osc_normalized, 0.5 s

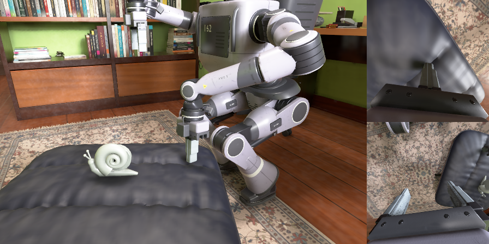R 449 -38 727, 0 0 -100, 0 100 0, 94. L 401 326 426, 6 9 -99, -26 96 7, 0. Camera 701 935 806, -38 -85 -36, -91 41 0

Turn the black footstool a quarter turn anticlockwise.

[0.000, 0.000, 0.000, 0.000, 0.000, 0.000, -1.00, 0.066, -0.363, 0.003, -0.007, 0.002, 0.383, 1.00]
